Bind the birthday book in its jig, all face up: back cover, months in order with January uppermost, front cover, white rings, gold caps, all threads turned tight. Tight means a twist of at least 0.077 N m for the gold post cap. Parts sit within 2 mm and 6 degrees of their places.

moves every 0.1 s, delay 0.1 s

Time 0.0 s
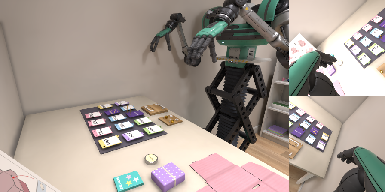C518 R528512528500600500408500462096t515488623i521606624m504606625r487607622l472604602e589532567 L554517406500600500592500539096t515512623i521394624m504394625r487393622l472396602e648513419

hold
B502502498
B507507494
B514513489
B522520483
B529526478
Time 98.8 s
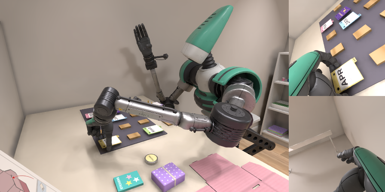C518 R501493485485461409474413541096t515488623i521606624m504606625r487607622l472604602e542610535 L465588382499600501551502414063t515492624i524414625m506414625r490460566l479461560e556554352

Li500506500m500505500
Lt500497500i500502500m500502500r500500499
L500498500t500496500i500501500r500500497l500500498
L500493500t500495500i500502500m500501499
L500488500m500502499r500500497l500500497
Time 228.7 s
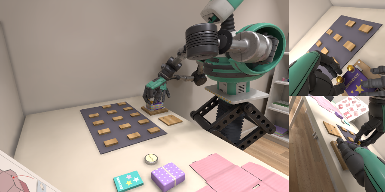C518 R528591494494596473481472406029t555604574i526641600m504654602r482646597l460624584e605567568 L510575461498600501594502533019t515470624i523436625m506435626r490460566l479461560e543501387

Rm500482516 L500501501499440499500e488515546
L500501501499442498500e492497545
Rr500501499 L499500502499451499500e496483540
Rr500499500 L499499502499462499500e499481531
Rr500499500 L500500501500478499500
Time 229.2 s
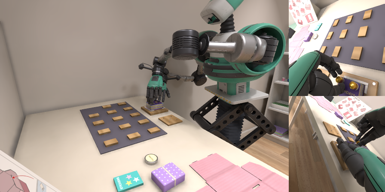C518 R528591494494596472481472406028t555604574i526641600m504653602r482646597l460624584e605567568 L510576461499600498522502598019t515470624i523436625m506435626r490460566l479461560e537503410

Rr500499501 Le501493505
hold
hold
hold
L499500500500500500500
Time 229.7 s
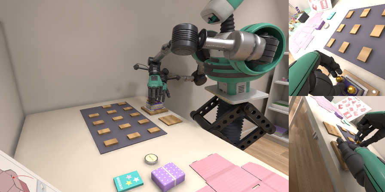C518 R528591494494596473481472406028t555604574i526641600m504653602r482645597l460624584e605567568 L510575461500600498502502600019t515470624i523436625m506435626r490460566l479461560e538499414

Lt500496500i500504500m500506499
Rm500482515
Lt500496500i500504500m500505500
Lt499496500i500504500m500503500
Lt500498499i500500499m500501500r500500499
Rm500481516 Lt500494498i500501499m500502498r500500497l500500498
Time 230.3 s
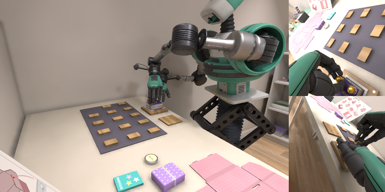C518 R528591494494596473481472406028t555604574i526641600m504653602r482645597l460624584e605567568 L510575461500600498502502600010t515466625i523441625m506441625r490460566l479461560e538499414

Lt501492497i500502499m500503498
Rm500481517 Lt501491497i500503499m500504498r500500497l501500497
Rm500482516 L500500500500507500500i499503499r500500497
L500500500500520500500m500505498r500500497l501500498
Rm500481517 L499500499500535500500r500500497l500500498
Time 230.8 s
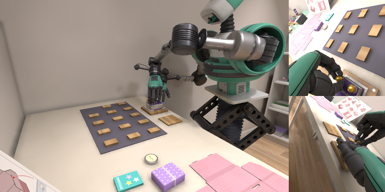C518 R528591494494596472481472406028t555604574i526641600m504653602r482645597l460624584e605567568 L510576461500600498509502600007t516464623i523441624m506441625r490460562l479461556e538499414

Rr500499500 L499500498500548500500i500504499r500500497l500500498e505480478
L500499498500557500500t500491497l500500498
L500500498500560500500t500489496i499504499r500499498l500499498e510487458
L499500498500560500500t500488496l500499498
L499500498501559500500i499504499r500499498
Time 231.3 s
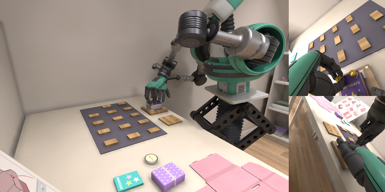C518 R528591494494596472481472406029t555604574i526641600m504653602r482645597l460624584e605567568 L510576461498600499585502553007t516464623i523442624m507443624r491460558l479460553e541491401

Rm501481517r501500500 L499500498501560500500r499499499l500499499e523492449
Rr501498502 L499500498501560500500e526492452
Rr500500501 L499500498501558500500t499489497r500499499l500499499e526489461
Rr500499501 L499500498501555500500
Rr500499502 L499500499501549500500e513472499
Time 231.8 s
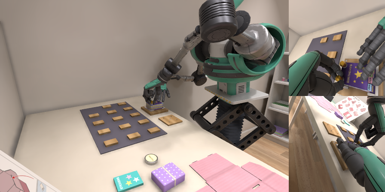C518 R528591494494596473481472406029t555604574i526641600m505653602r483645597l460624584e605567568 L511576460498600501588502452006t517463623i523442625m507442624r490459556l478458551e552486377

Rr500499501 L498499499501533500500t499491497i499506498m499505498r499498499
Rr499500501 L497500500501518500500
Rr499500500 L498500499501512500500
Rm500482517 L499500499500511500500t499493498i499503499m500503499e500479522
L498500502500510500500e499501500
